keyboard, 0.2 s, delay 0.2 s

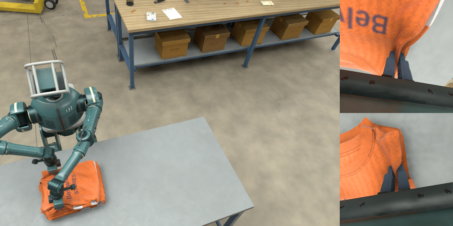R -557 1520 765, -6 100 -1, -35 -1 94, 8. L -478 1520 560, -10 99 -13, 37 -9 -92, 8. Base. Camera 2407, 7 76 64, 100 -9 0

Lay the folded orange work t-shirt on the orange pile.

R> x2 L> x2
